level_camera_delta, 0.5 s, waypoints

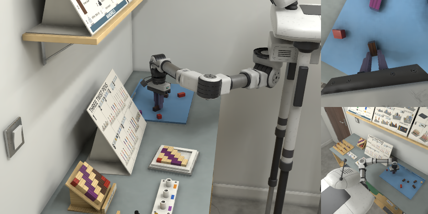R -1 888 1904, 1 100 -1, -73 1 68, 18. Base. Camera 1780, 0 43 90, 100 -1 0

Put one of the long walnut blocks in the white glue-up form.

R504462485500499500482 B500500500
